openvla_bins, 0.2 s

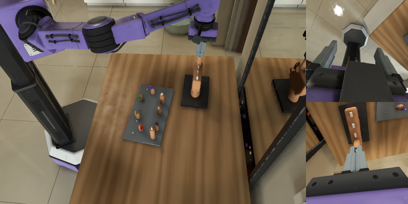R 177 -186 953, 6 59 81, -98 -11 15, 4. L -185 -582 1065, 6 59 81, 40 73 -56, 94. Base. Camera 1716, -6 -59 -81

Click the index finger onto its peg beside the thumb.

128 128 128 128 128 128 81 128 128 128 128 128 128 255 128 128 128
